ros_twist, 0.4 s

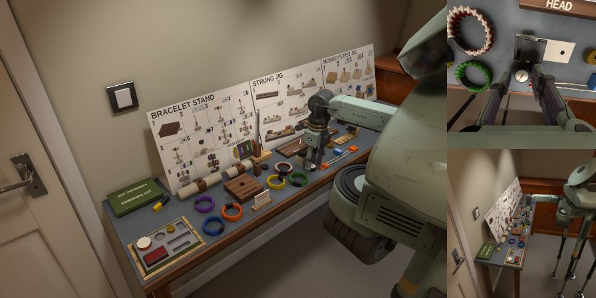R 497 -377 853, 0 0 -100, -11 -99 0, 40. Base. Camera 162 450 1474, 58 -61 -54, -74 -66 -5

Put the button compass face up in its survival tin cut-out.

twist: {linear: {x: 0.000, y: 0.001, z: -0.002}, angular: {x: 0.00, y: 0.00, z: 0.00}}
gripper: {position: 0.022}
cmd_vel: {linear: {x: 0.000, y: 0.000}, angular: {z: 0.000}}
